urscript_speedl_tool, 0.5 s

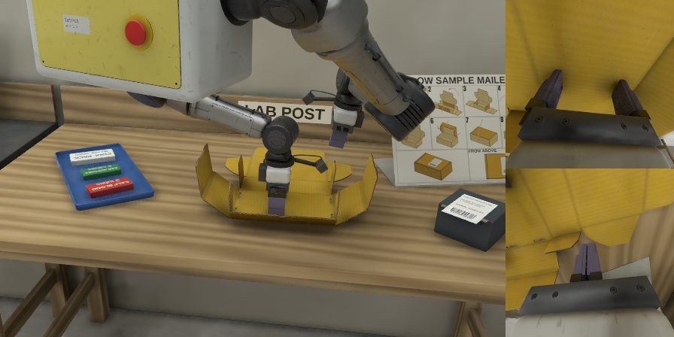R 232 494 1294, -15 99 9, 14 -7 99, 0. L 74 593 1138, 0 100 0, -12 0 -99, 82. Base. Camera 608, 1 41 91, 100 -2 0

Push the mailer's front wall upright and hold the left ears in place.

speedl(in_tool([0.000, 0.004, 0.060, 0.01, 0.00, -0.05]), a=5) # right
rq_move(241) # right
speedl(in_tool([0.000, 0.000, 0.000, 0.00, 0.00, 0.00]), a=5) # left
rq_move(30) # left
set_base([0.000, 0.000, 0.000])
